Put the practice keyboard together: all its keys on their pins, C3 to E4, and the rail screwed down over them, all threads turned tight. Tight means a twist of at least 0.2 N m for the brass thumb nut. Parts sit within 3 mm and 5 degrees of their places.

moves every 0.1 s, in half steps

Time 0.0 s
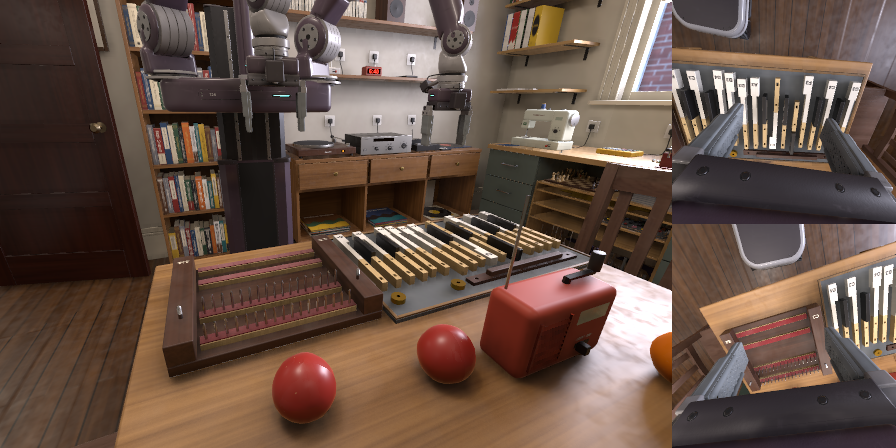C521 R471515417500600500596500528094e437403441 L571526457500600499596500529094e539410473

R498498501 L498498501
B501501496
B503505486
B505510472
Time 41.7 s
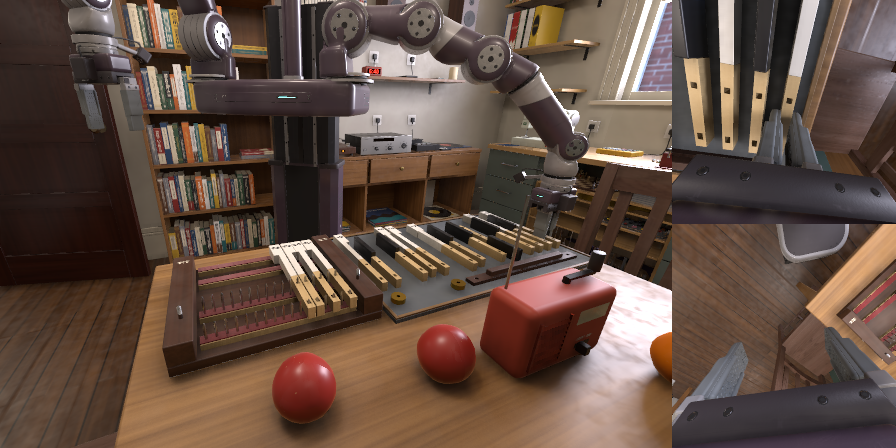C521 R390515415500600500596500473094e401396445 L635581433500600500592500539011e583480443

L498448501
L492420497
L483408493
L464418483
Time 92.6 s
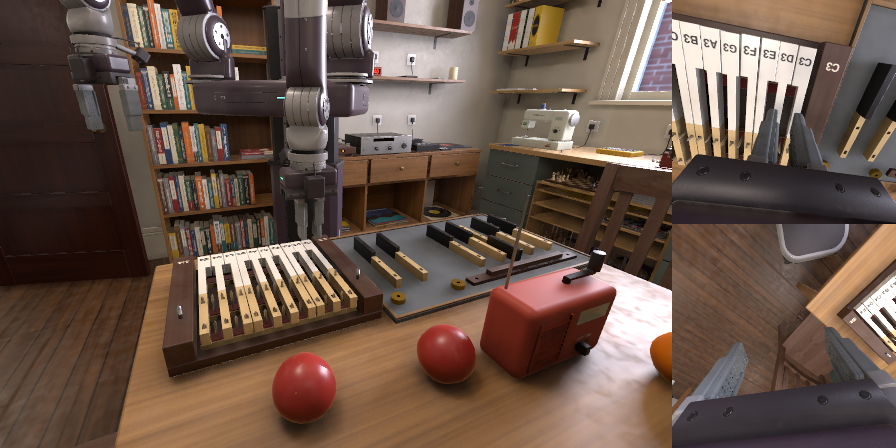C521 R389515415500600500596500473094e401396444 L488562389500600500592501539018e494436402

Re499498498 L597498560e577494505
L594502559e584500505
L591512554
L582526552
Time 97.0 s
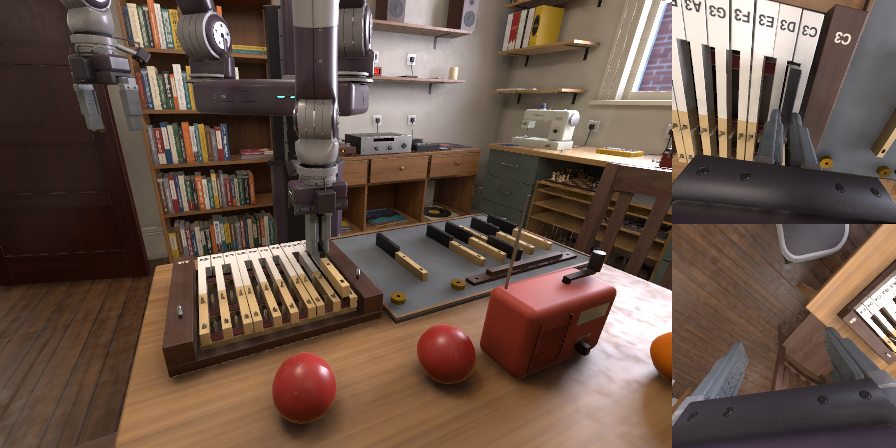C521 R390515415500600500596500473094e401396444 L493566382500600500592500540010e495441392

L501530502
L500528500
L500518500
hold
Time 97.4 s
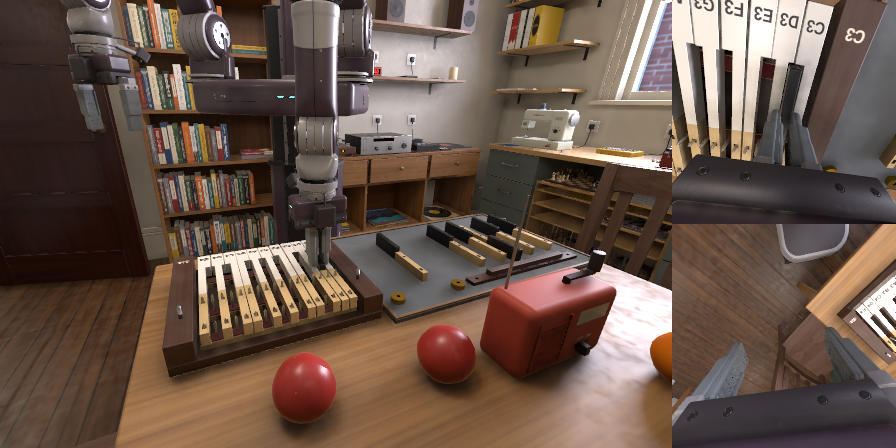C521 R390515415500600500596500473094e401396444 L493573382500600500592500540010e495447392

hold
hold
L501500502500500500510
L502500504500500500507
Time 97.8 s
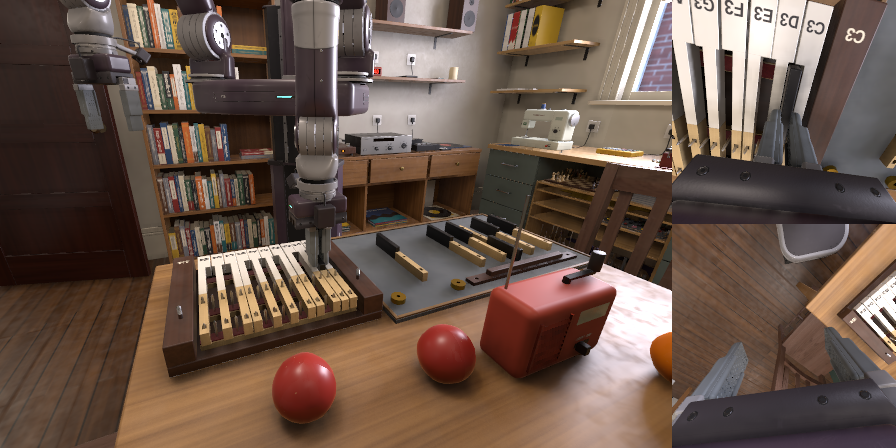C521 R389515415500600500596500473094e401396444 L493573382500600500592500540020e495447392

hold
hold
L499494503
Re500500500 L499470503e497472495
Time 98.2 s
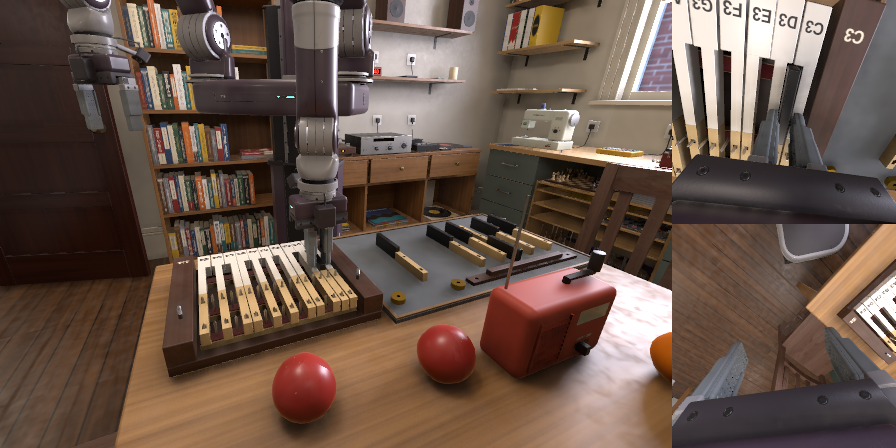C521 R390515415500600500596500473094e401396444 L493573382500600500592500540017e495447392

Re501500502 L505448504e502448495
L527448522e522448511
Re500502500 L554460542e544462533
Re499498498 L570478556500500500500e561480547
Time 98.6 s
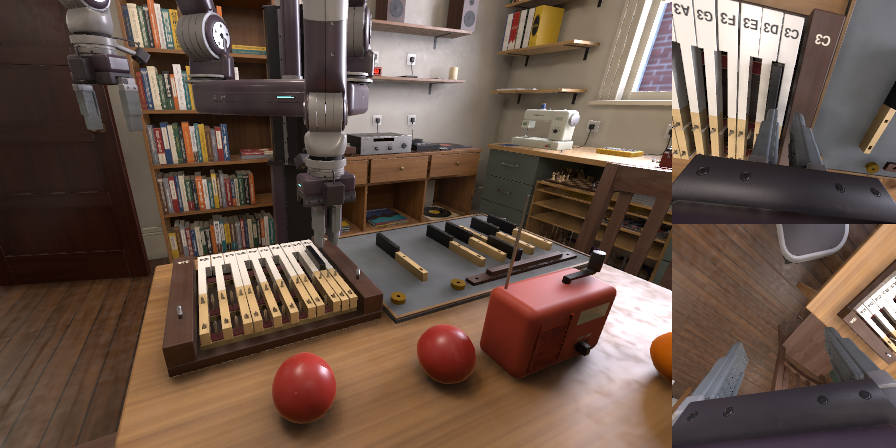C521 R389515415500600500596500473094e401396445 L498563386500600500592500540017e500437396

Re497500495 L577492561e565494551
Re500500496 L579498565e567500551
Re499498498 L579500565e566500549
L577500566e567500546
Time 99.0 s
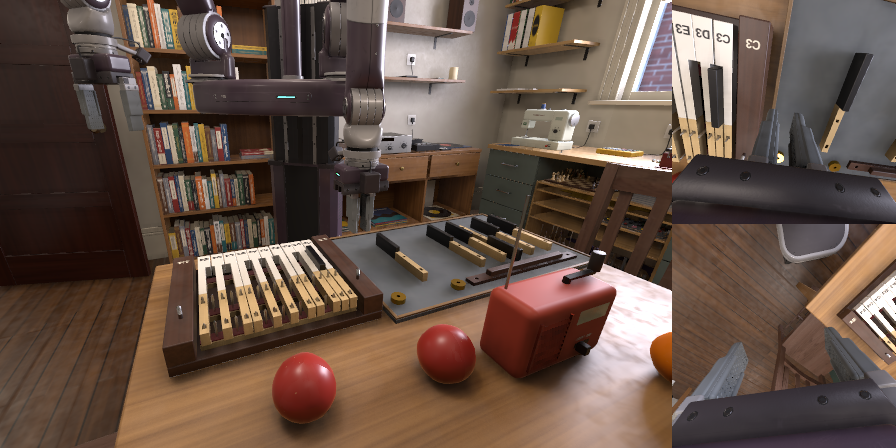C521 R390515415500600500596500473094e401396444 L515562398500600500592500539017e514436408

L577502566e570502535
L572514559e575514522
L565530550500500500500e572530516
L544548533
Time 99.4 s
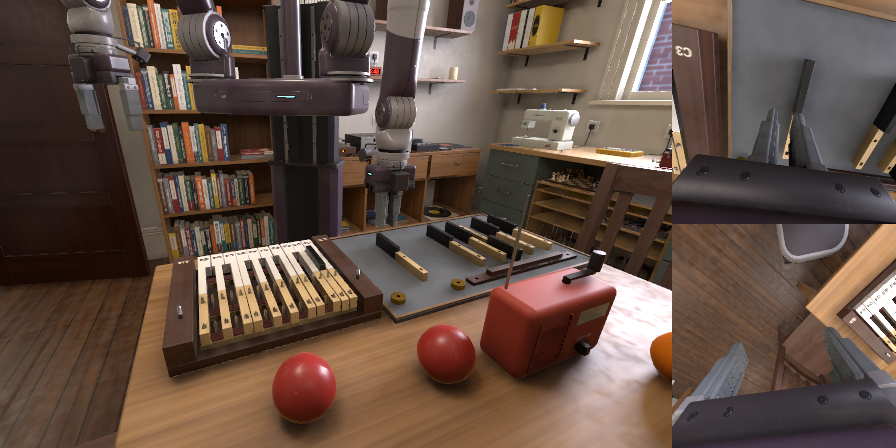C521 R390515415500600500596500473094e401396444 L531566411499600500592501539017e531439413

L523556522
L509536509
L500512504
hold
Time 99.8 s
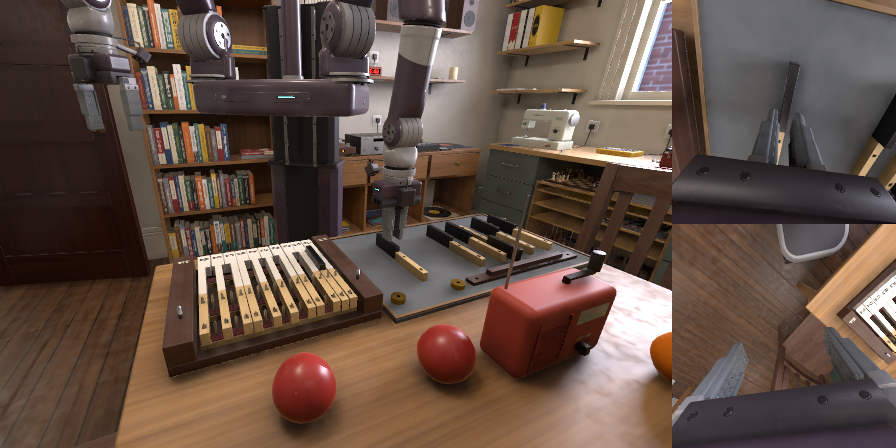C521 R390515415500600500596500473094e401396444 L534574413500600500592500540017e535447413

hold
L501520502
L503536501
L503526501
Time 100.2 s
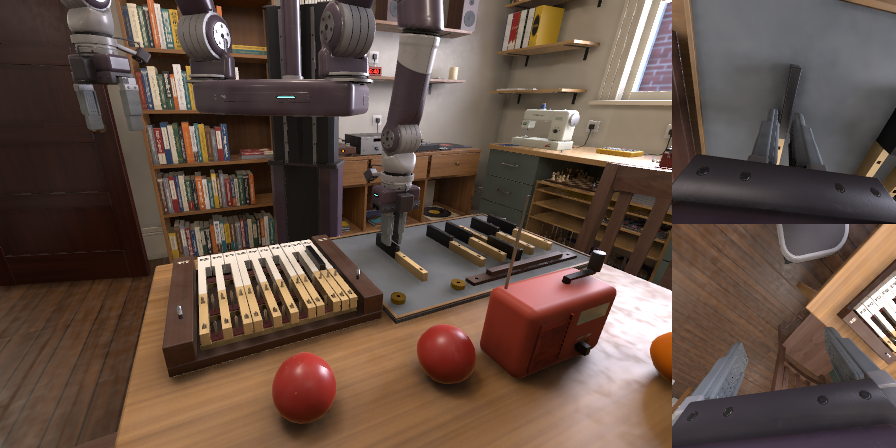C521 R390515415500600500596500473094e401396444 L534578413500600500592500540017e535451412

L501508502
hold
hold
hold
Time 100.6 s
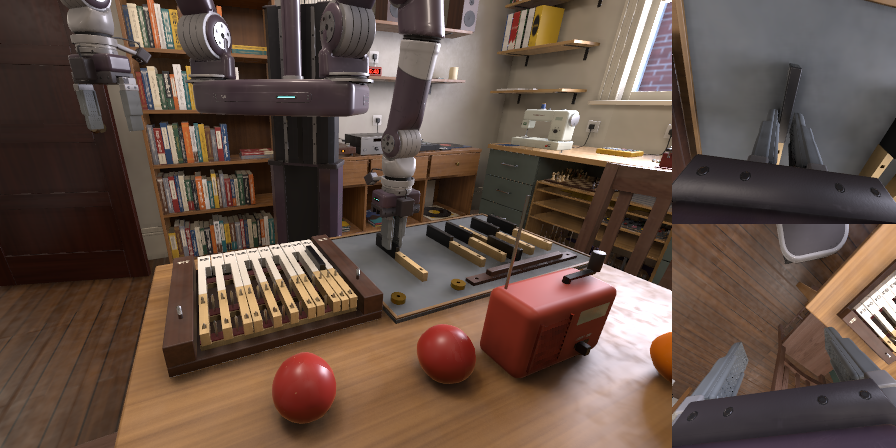C521 R390515415500600500596500473094e401396444 L534579413500600500592500540017e536452412

hold
L499498503500500500483
hold
hold
hold
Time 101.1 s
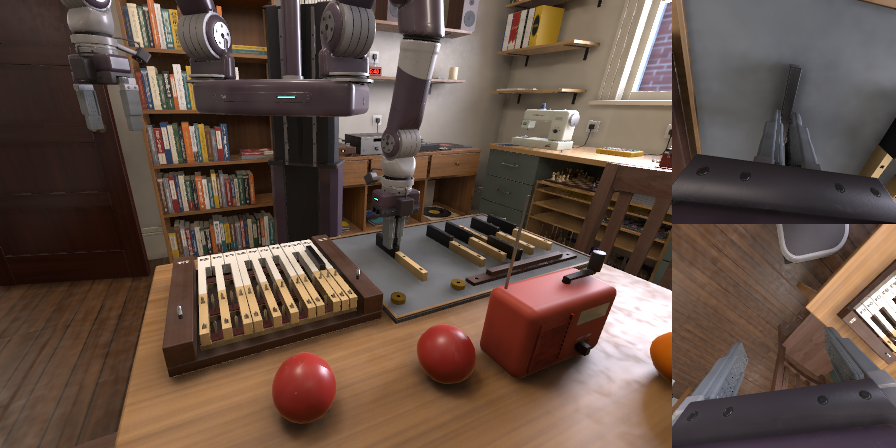C521 R390515415500600500596500473094e401396444 L534579413500600500592500540010e536452412

L500482500
L500454500
L497428499
L495416498
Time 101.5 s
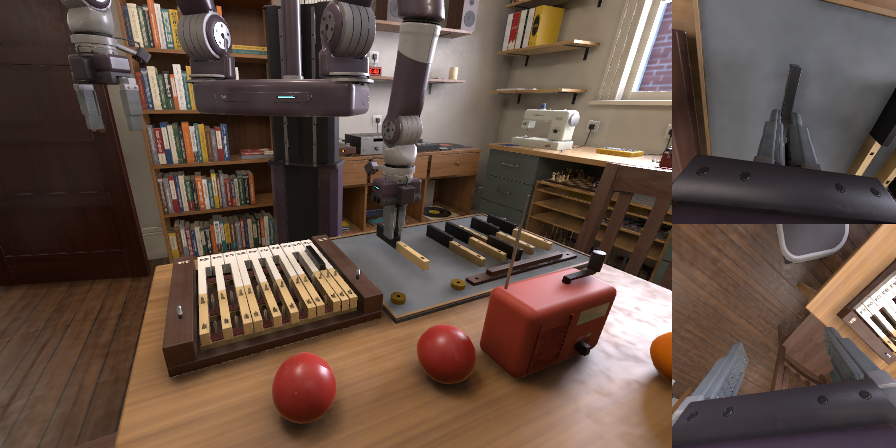C521 R390515415500600500596500473094e401396444 L534570413500600500592500540010e534443413

Re500502500 L479420486e470424500
Re501500502 L455438470e454440472
Re501502502 L433462454e438464456
Re501502502 L422486446e429486447
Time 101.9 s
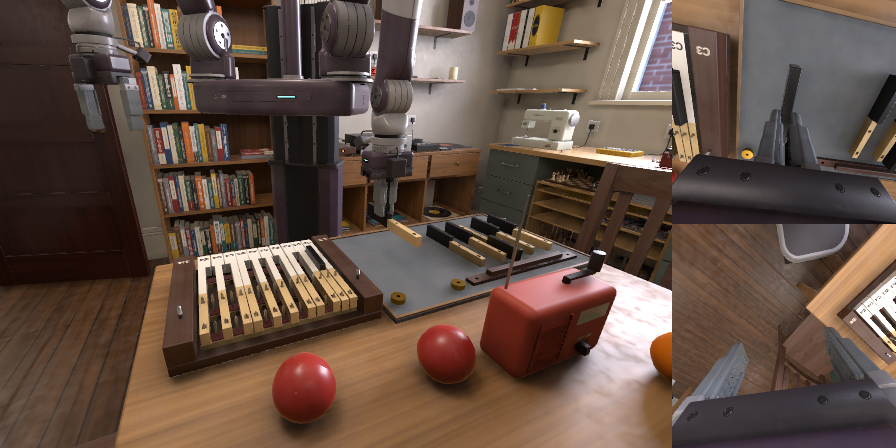C521 R390515415500600500596500473094e401396444 L525557407501600500592499540010e524430410

Re501502502 L418498443e427500443
Re501502502 L420502443e426502442
Re501502502 L420502443e426504446
Re502500504 L419502445e425504451
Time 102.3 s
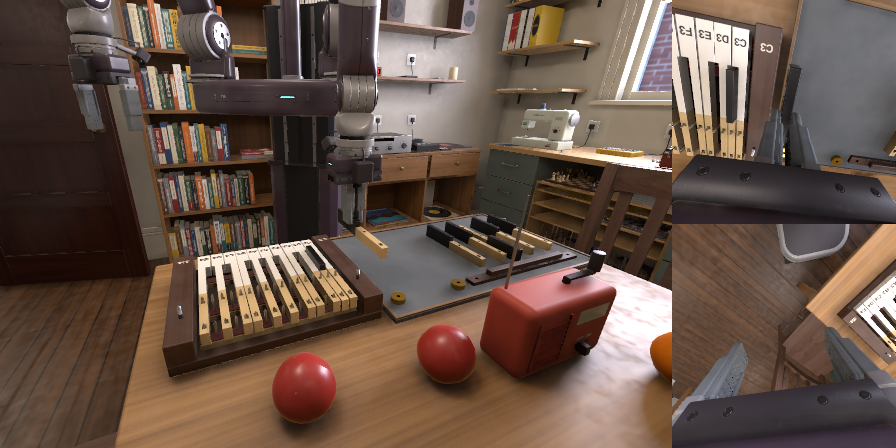C521 R390515415500600500596500473094e401396445 L508557394500600501592500540010e508430399

Re502500504 L419502445e427506459
L418504443e432510477
Re496500493 L429510451e443518491
L446522463e459530490
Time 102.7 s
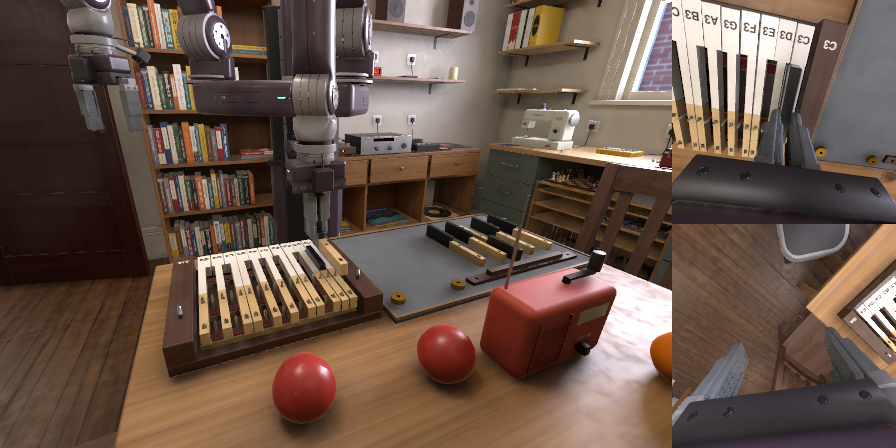C521 R389515415500600500596500473094e401397445 L491558383500600500592500540010e494432394

L465524476e472528490
Re498502496 L484514490e487518498
L496500497
hold
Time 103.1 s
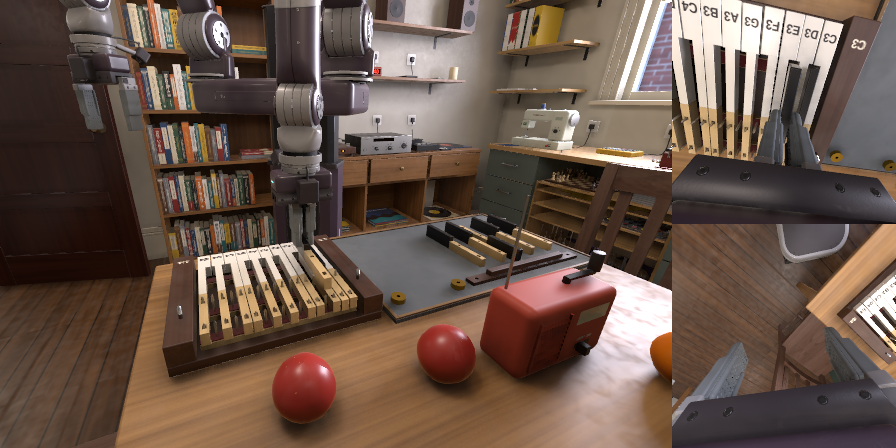C521 R389515415500600500596500473094e401396445 L486561379499600500592501539010e490436392

hold
L501508502
L501518502
L502522504
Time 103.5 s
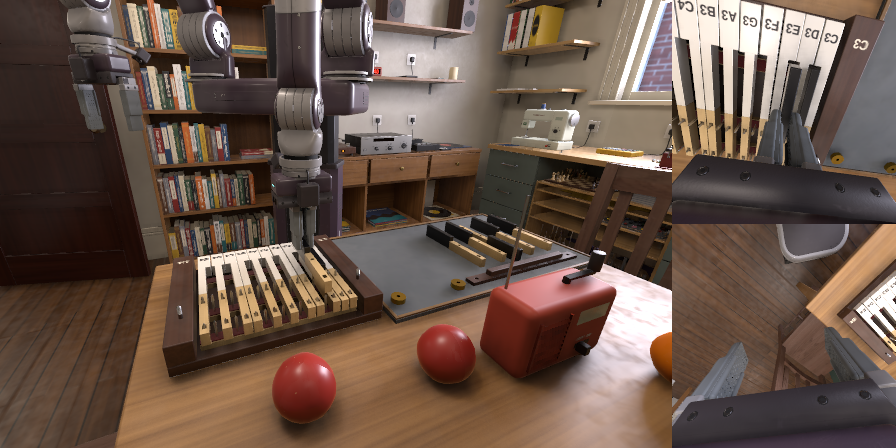C521 R389515415500600500596500473094e401396445 L486563379499600500592500540010e490438392

L501520502
L501522502
L501526502
L501528502
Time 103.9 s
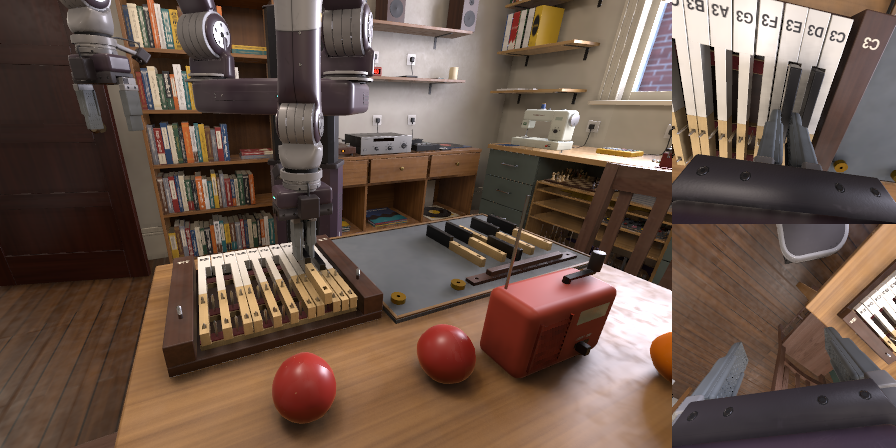C521 R389515415500600500596500473094e401396445 L486569379499600500592500540010e490443391

L501528502
L501518502
hold
hold
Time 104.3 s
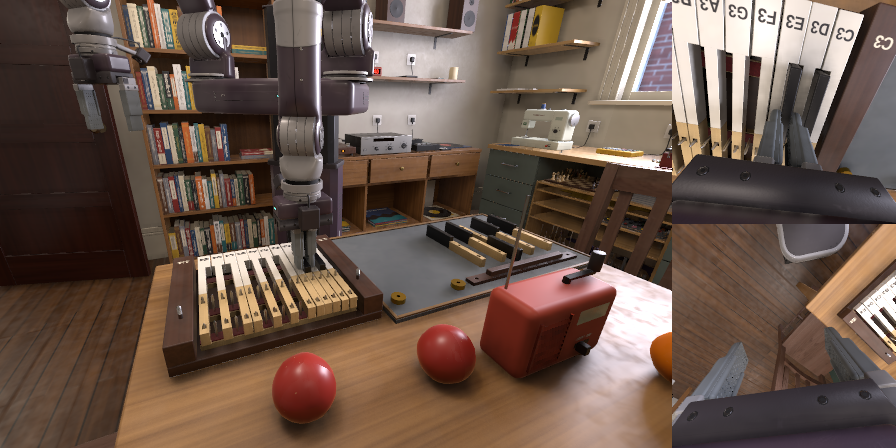C521 R389515415500600500596500473094e401396445 L486573379499600500592501540010e490447390

hold
L501500502499500498510
L501500502499500498507
L502500504500500500500
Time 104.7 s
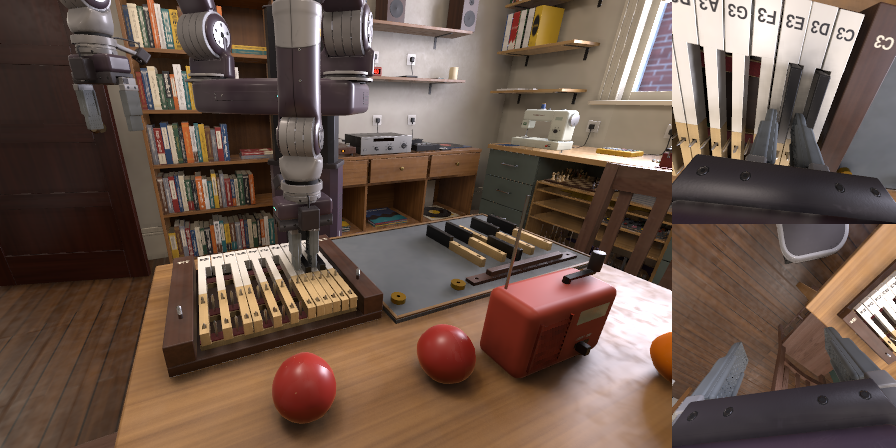C521 R389515415500600500596500473094e401396445 L486573379500600500592500539017e489447389

L501498502
L501492502
L502466504
Re500500500 L508440507e505442502
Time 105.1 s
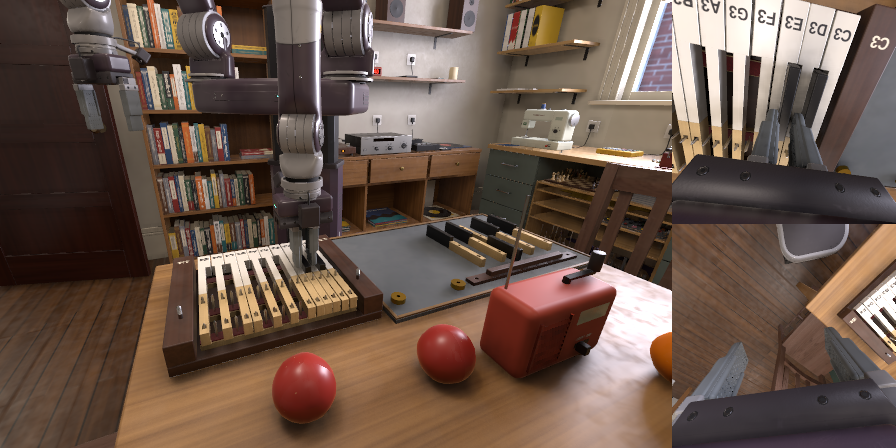C521 R390515415500600500596500473094e401396445 L486570379500600500592500540017e490444390

Re501500502 L538446525e526444489
Re501502502 L571468544e552464484
Re501502502 L590486555e575484488
L596494558
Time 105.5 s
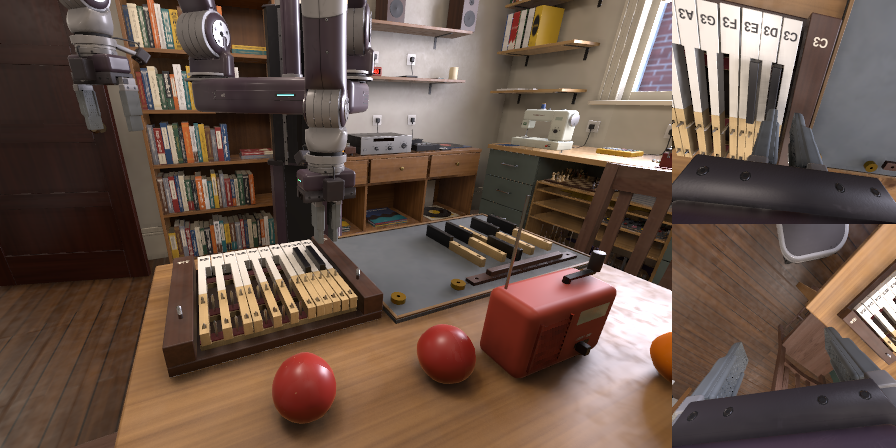C521 R389515415500600500596500473094e401396445 L499562387499600500592501539017e500436388

L597498560
L595500561
L595498561
L595498561
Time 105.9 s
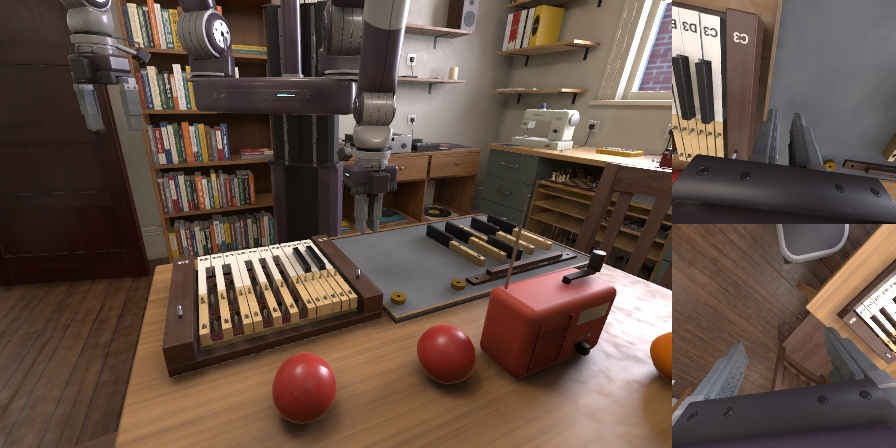C521 R390515415500600500596500473094e401397445 L520562399499600500592501539017e523436391

L597500560
L597500560
L595498561
L594498559
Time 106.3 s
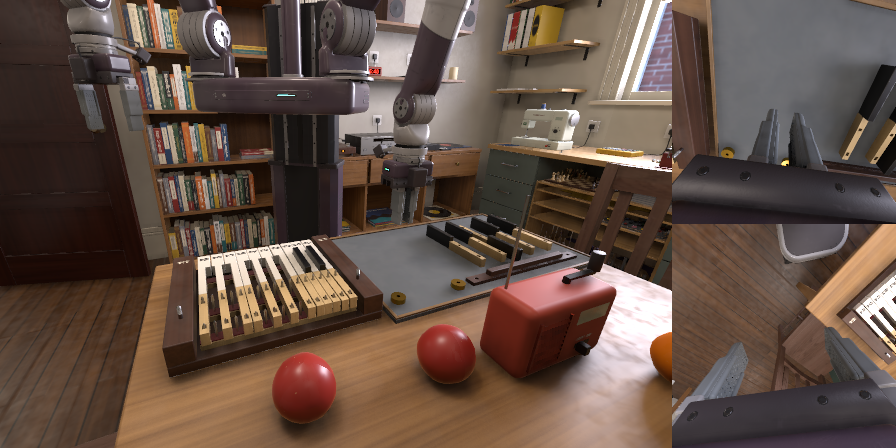C521 R390515415500600500596500473094e401397445 L541562411499600500592501539017e548436403

L596498558
L596502558
L592512558
L582526552
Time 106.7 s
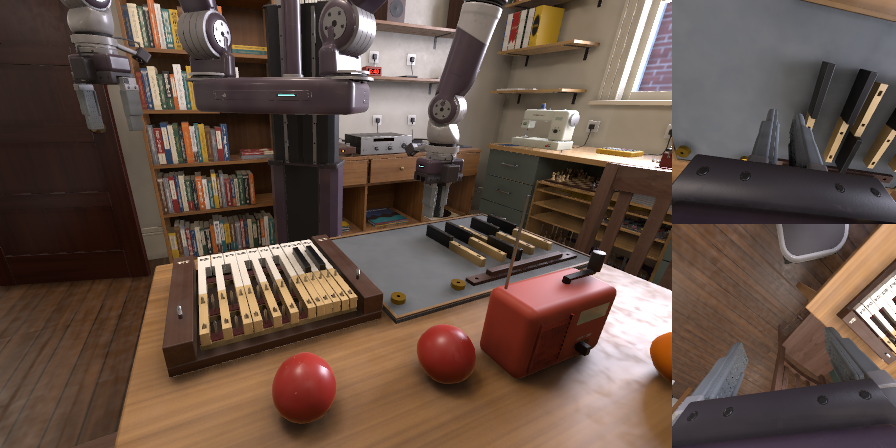C521 R390515415500600500596500473094e401397445 L561563423499600500592501539017e566437421

L558546537
L534560521
L514542509
L504514503
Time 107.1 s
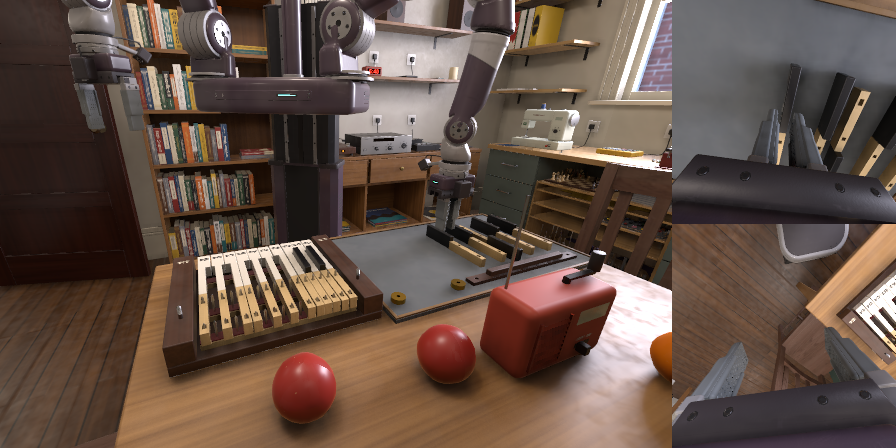C521 R390515415500600500596500473094e401397445 L570574428499600500592501539017e572447428

L498500501499500498500
L496498502
hold
L501502502
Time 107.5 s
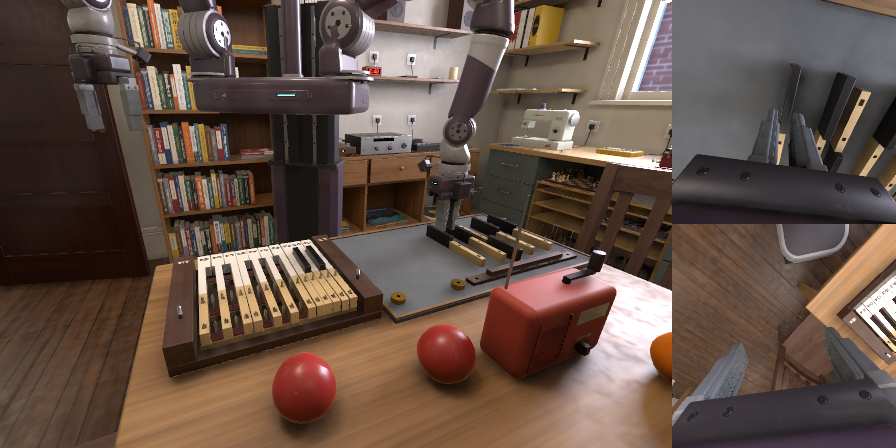C521 R390515415500600500596500473094e401397445 L569574428500600500592500539017e572447428

L503518501
L503532501
L503524501
hold
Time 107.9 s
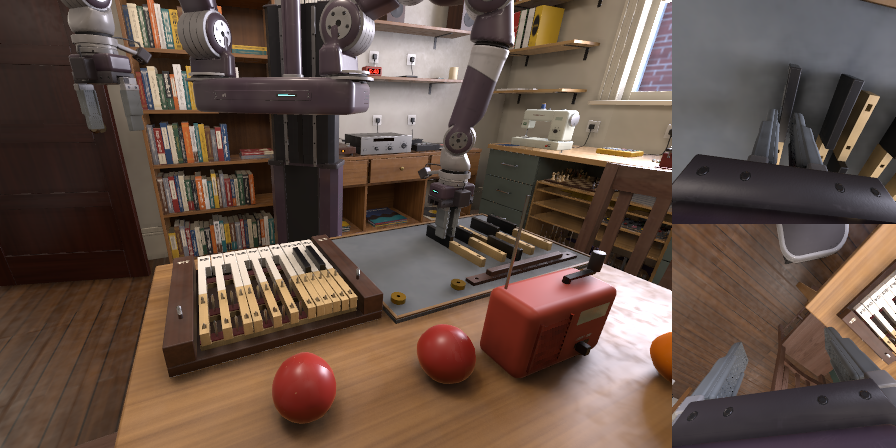C521 R390515415500600500596500473094e401397445 L570579428500600500592500539017e573452428

hold
hold
L496498502
L498498501500500500483
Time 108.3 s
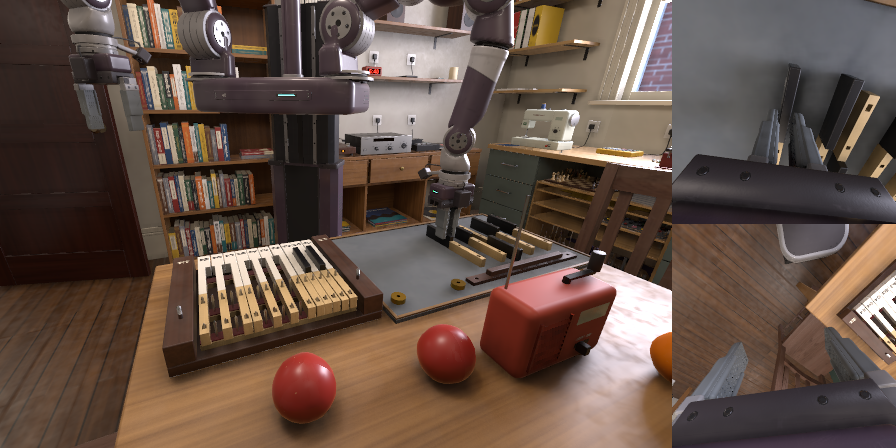C521 R390515415500600500596500473094e401397445 L570579428500600500592500539012e573452428

L498498501
hold
hold
L498494501
L498468501
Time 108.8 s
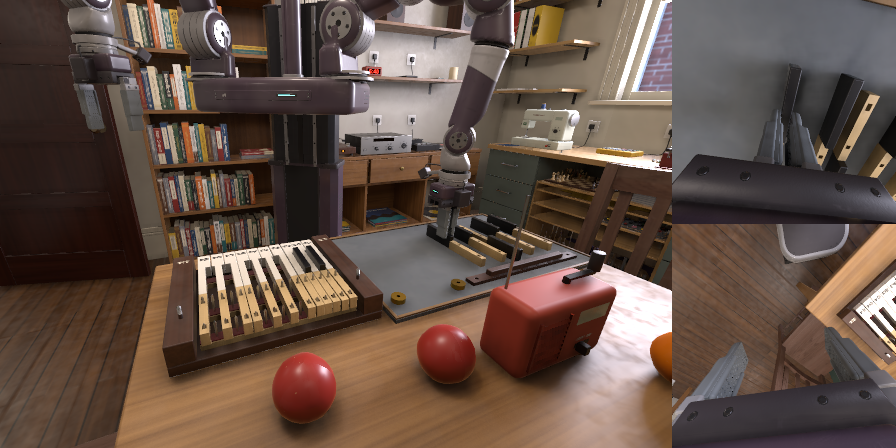C521 R390515415500600500596500473094e401397445 L570578428500600500592500539010e573452428

L498436501
L495416498
L483412493
L457430478
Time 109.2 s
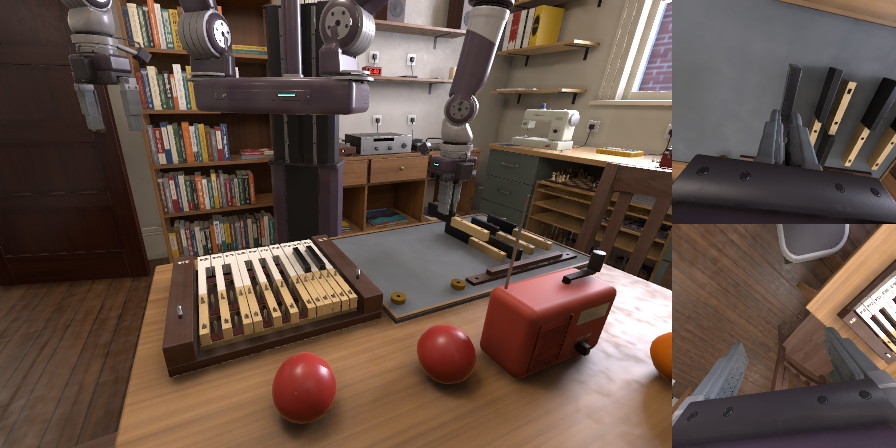C521 R390515415500600500596500473094e401397445 L568561427501600500592500540010e569436428

L432452461
L416476452
L408492449
L406500450
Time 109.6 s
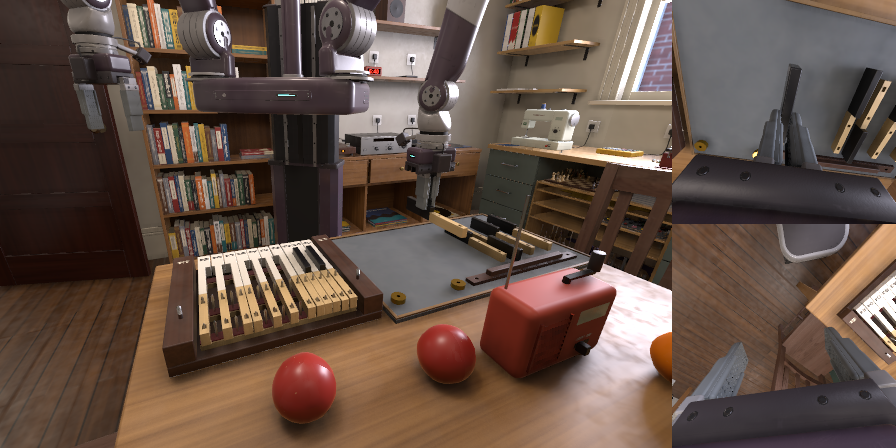C521 R390515415500600500596500473094e401397445 L550557417501600501592499539010e556430414

L406500450
L406500450
L406498450
L406498450499500503500
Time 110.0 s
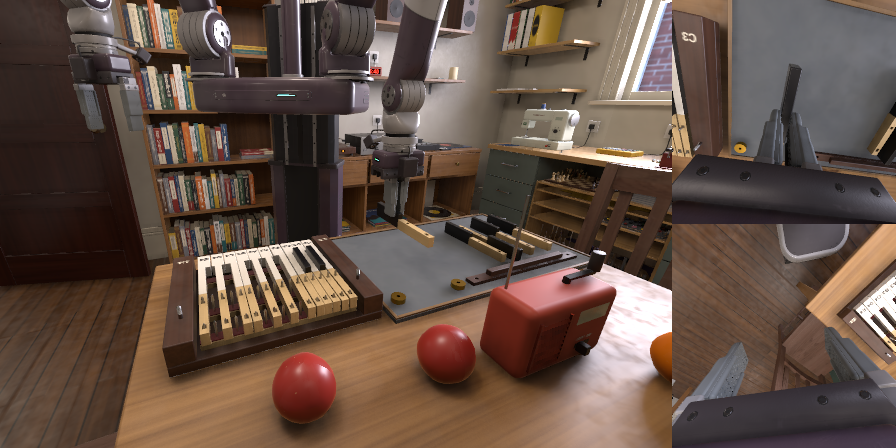C521 R390515415500600500596500473094e401397445 L530557406501600500592499539010e536431399

L406500450
L408500449
L408500449
L409500451
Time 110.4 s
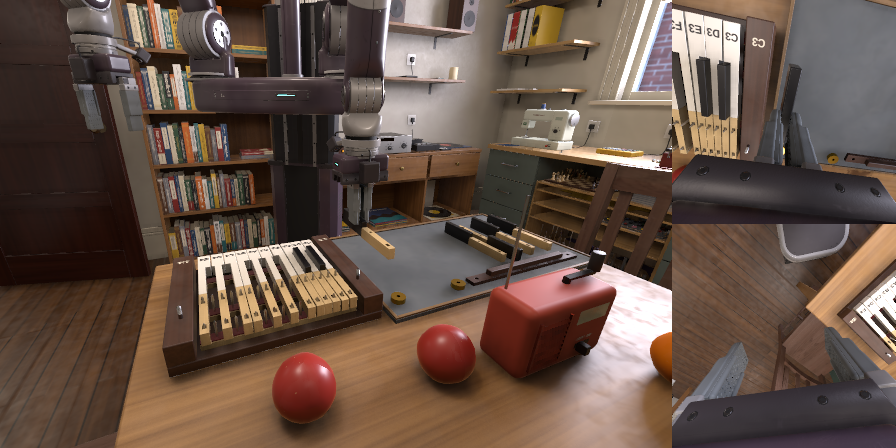C521 R390515415500600500596500473094e401397445 L510557394501600500592499540010e513430391

L409500448
L409500448
L408500449
L409502448
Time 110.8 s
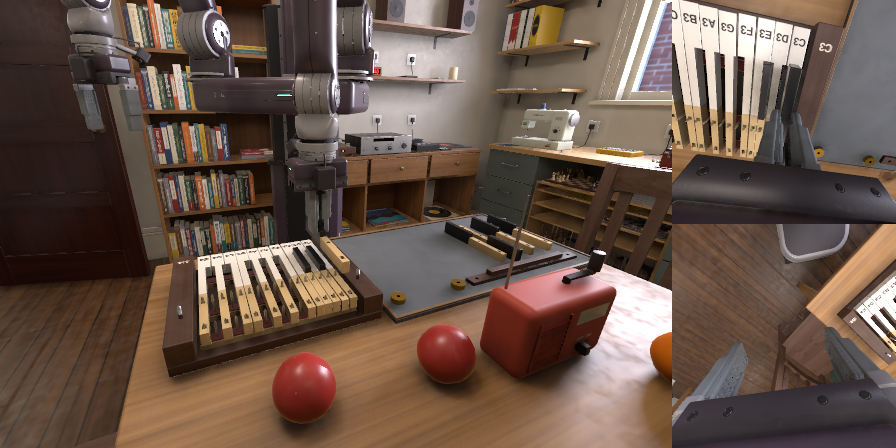C521 R390515415500600500596500473094e401396445 L490557383500600500592500540010e495431391

Re498500496 L413504451e436514507
L430516462498500501500e450524504
L448524473e462532497
Re500502500 L471518484e478524498
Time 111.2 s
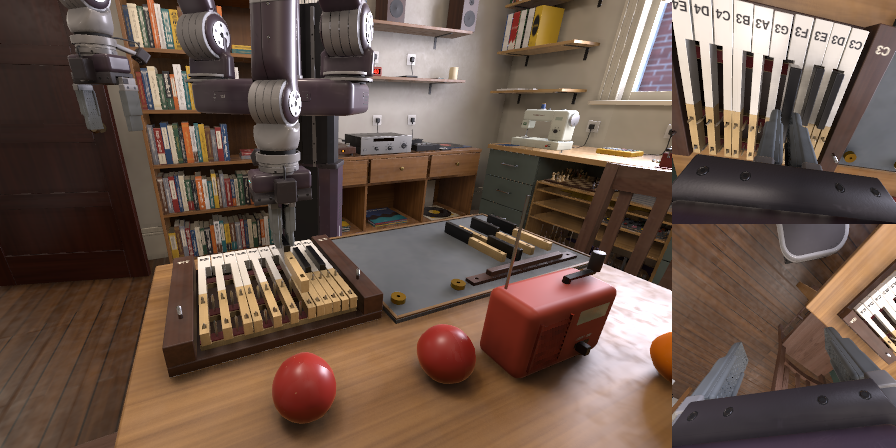C521 R389515415500600500596500473094e401397445 L478560376500600500592500540010e484435391

hold
hold
hold
hold
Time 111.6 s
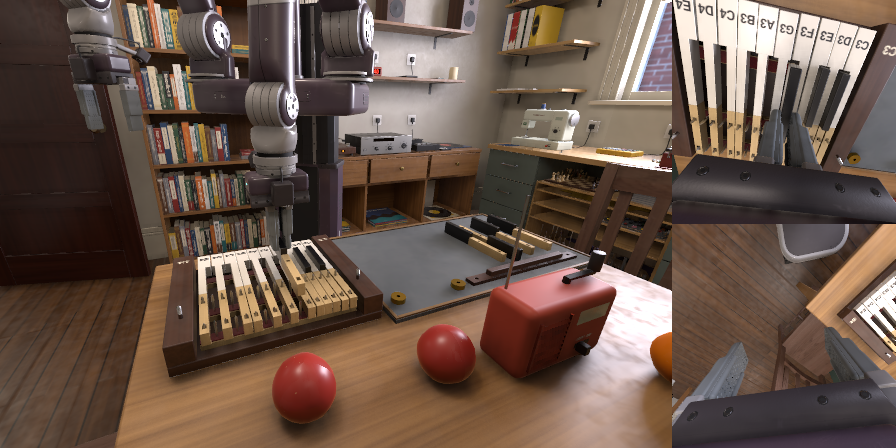C521 R390515415500600500596500473094e401396445 L476561375500600500592501540010e483436391

L501508502
L502518504
L502520504
L501520502
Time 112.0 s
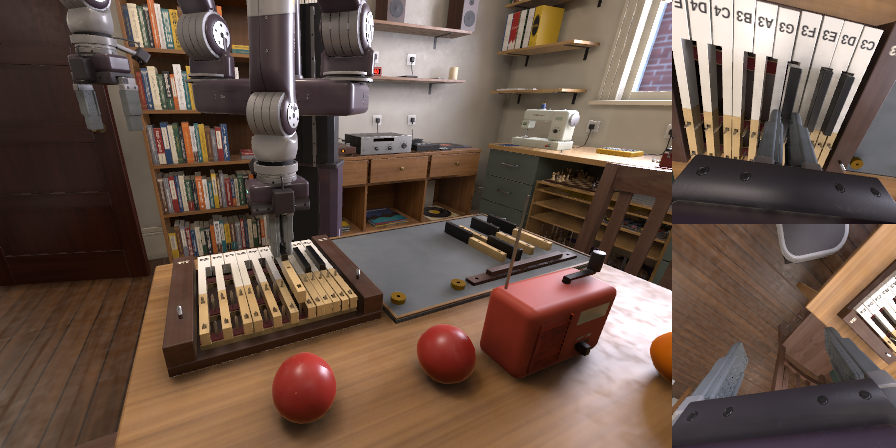C521 R389515415500600500596500473094e401396445 L477565375500600500592500540010e483439390

L502524504
L501526502
L501528502
L501526502
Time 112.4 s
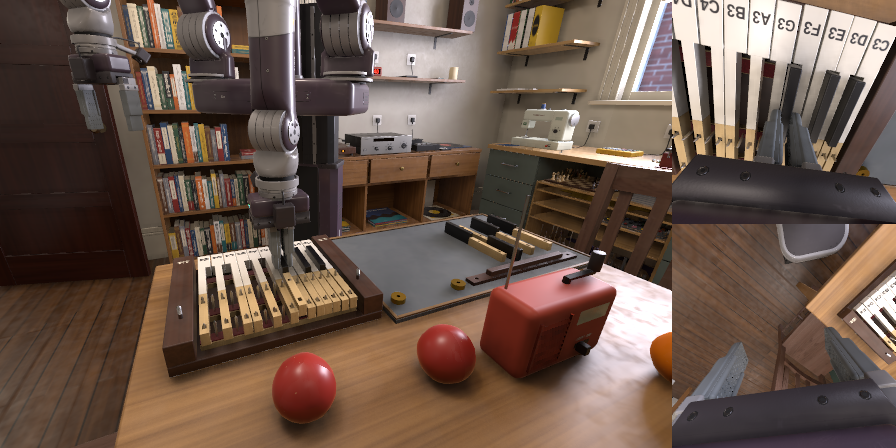C521 R389515415500600500596500473094e401396445 L477571375500600500592500540010e482445388

L501516502
hold
hold
hold
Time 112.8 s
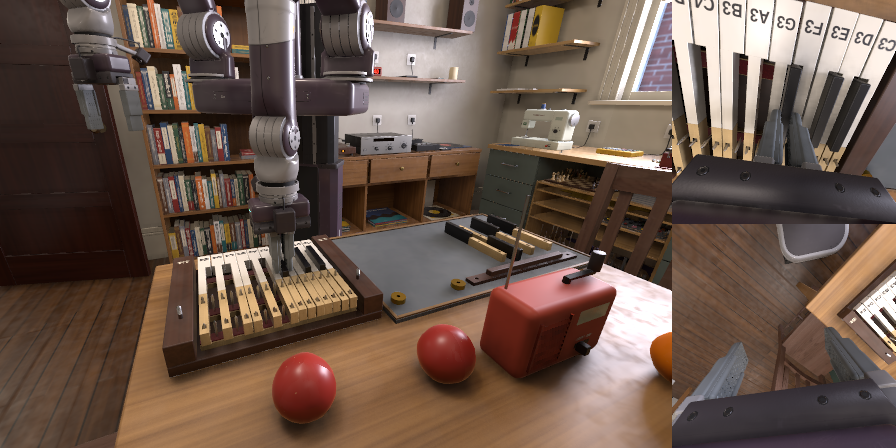C521 R389515415500600500596500473094e401396445 L477573375500600500592500540010e482447388

L501500502500500500510
L501500502500500500507
hold
hold
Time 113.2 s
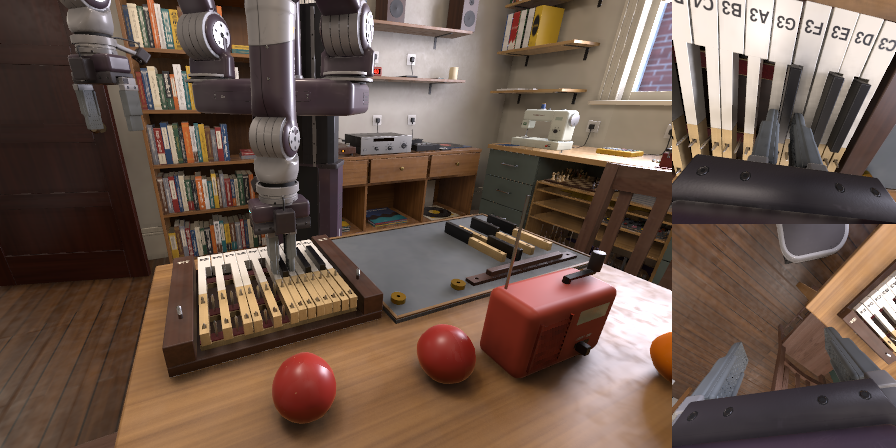C521 R389515415500600500596500473094e401396445 L477573375500600500592500540017e482447388

L501480502
L504448503
L525440514
L559458535
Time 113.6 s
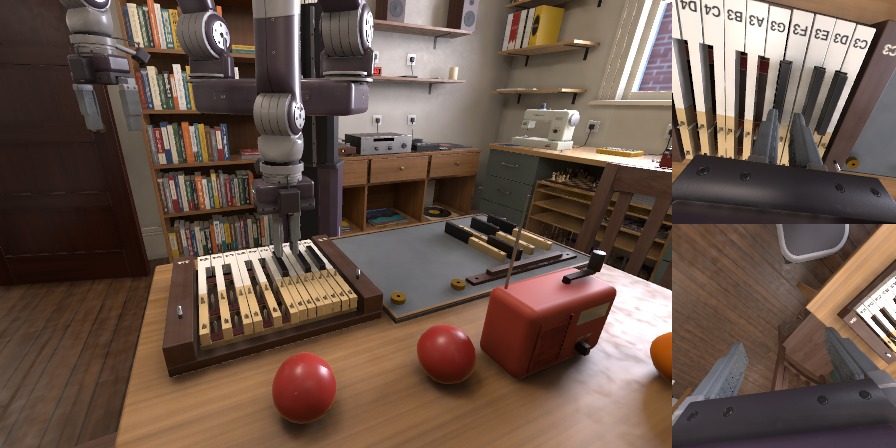C521 R389515415500600500596500473094e401396445 L480564377500600499592501540017e484439390

Re499498498 L585478550502500499500e558472490
L597492555e570486486
Re499500498 L600498558e583496486
L600500558
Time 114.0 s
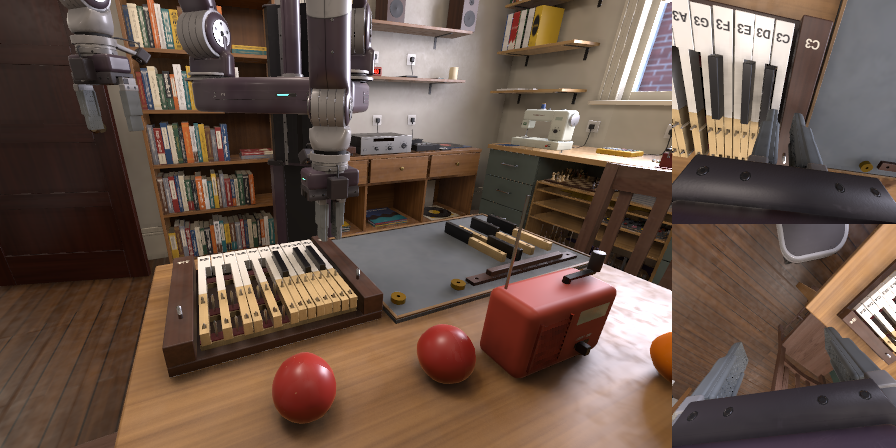C521 R390515415500600500596500473094e401396445 L501562388500600500592500539017e499435388

L599500559500500500500
L599498559
L598498557
L600500556
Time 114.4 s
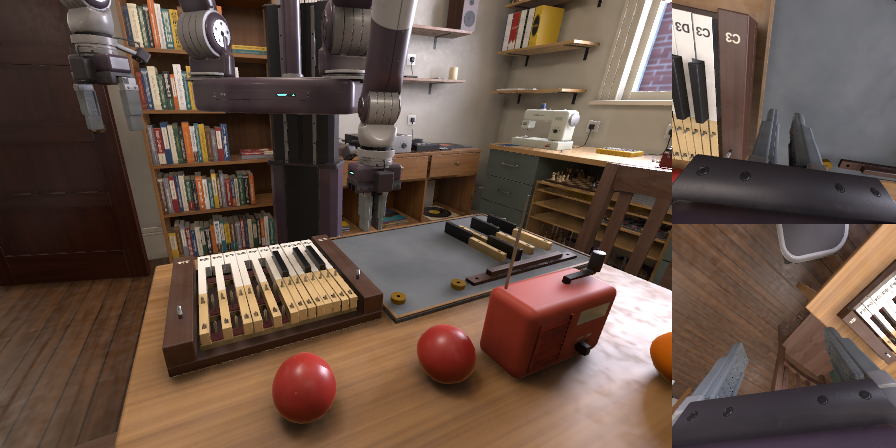C521 R390515415500600500596500473094e401396445 L519562399499600500592501539017e523436390

L598500557
L600498556
L600498556
L600500556
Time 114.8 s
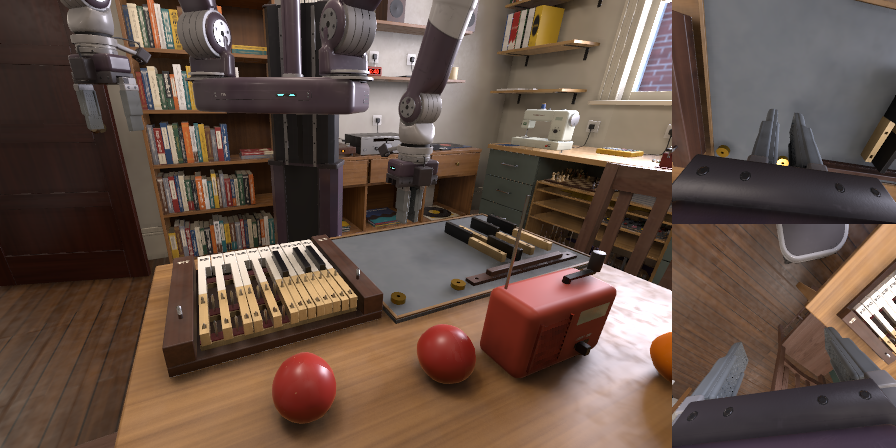C521 R390515415500600500596500473094e401396445 L543562412499600500592501539017e548436402

L598500557
L600500556
L600498558501500497500
L599498559
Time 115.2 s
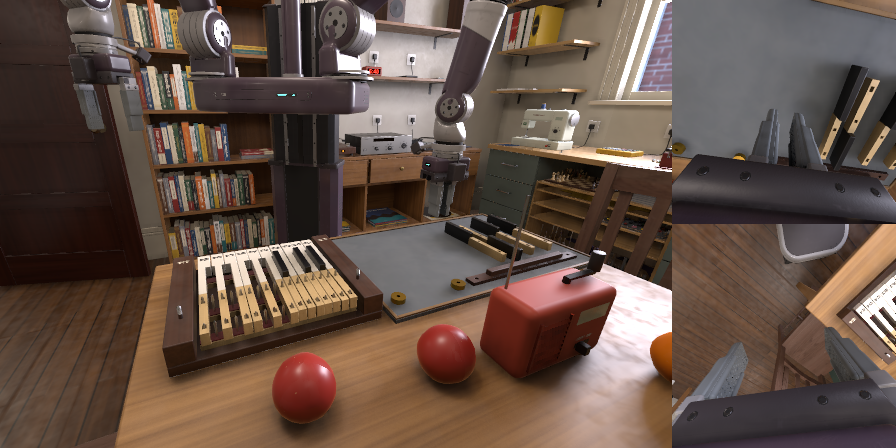C521 R390515415500600500596500473094e401396445 L565562424499600499592501539017e566435421

L597506555
L592518551
L574536542
L548558527
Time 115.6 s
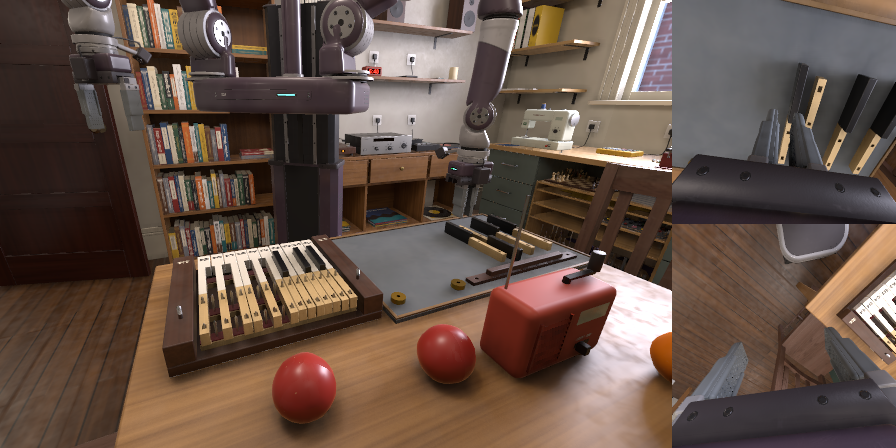C521 R390515415500600500596500473094e401396445 L582568434499600500592501539017e575440435

L526554511
L511526503
L503504501
hold
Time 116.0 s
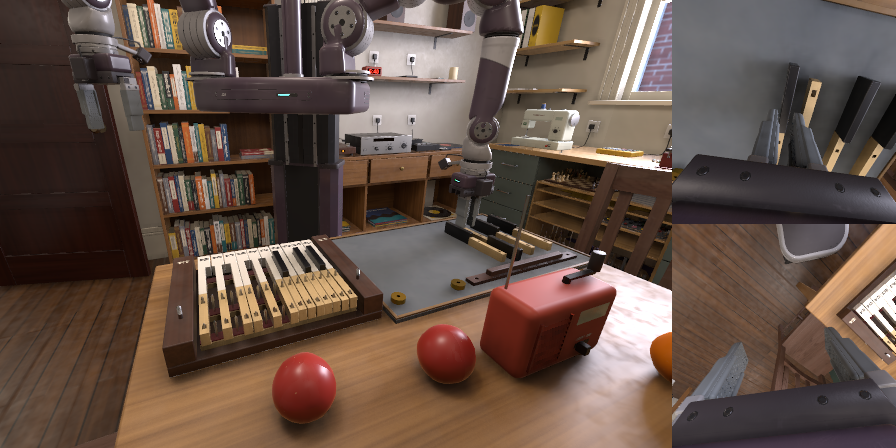C521 R390515415500600500596500473094e401396445 L584573434500600500592500539017e578447437

hold
L500518500
L500536500
L500528500
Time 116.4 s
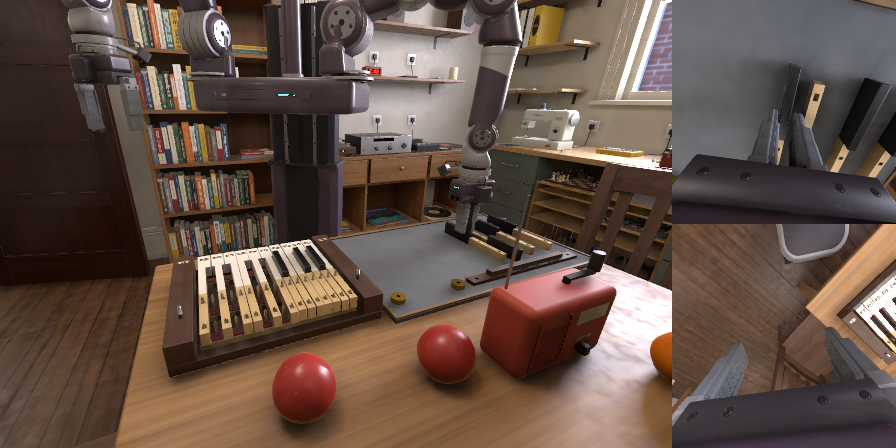C521 R390515415500600500596500473094e401396445 L584578434499600500592501539017e578451437

L498508501
hold
hold
hold
hold
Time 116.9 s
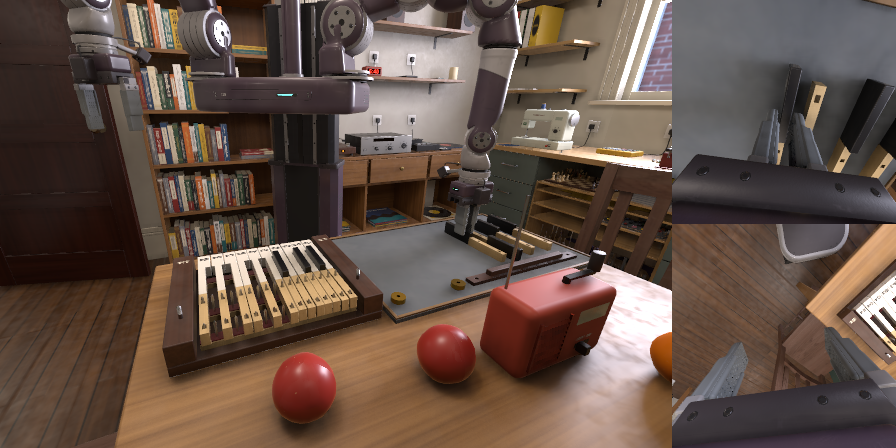C521 R390515415500600500596500473094e401396445 L584579434500600500592500539017e578452437

L498498501500500500483
L498498501
hold
hold
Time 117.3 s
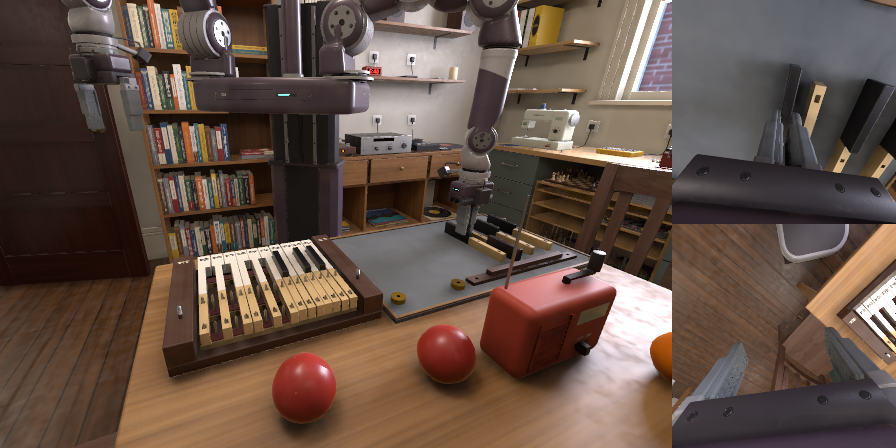C521 R390515415500600500596500473094e401396445 L584579434500600500592500539010e578452436

L498480501
L500448500
L495420498
Re501500502 L486406494e484410495
